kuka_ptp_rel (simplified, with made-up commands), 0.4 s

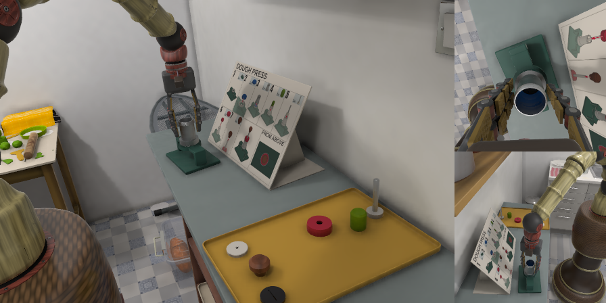R joints -49 35 24 70 0 51 -32, 485 525 115, 0 -1 -100, 99 -15 0, 57. Torso joints 249. Camera 260 -627 574, 26 86 -43, 94 -34 -11

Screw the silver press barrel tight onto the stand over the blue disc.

PTP_REL {A1 0.03, A2 0.10, A3 -0.06, A4 -0.10, A5 0.04, A6 0.15, A7 -0.36}
GRIP(34.7)
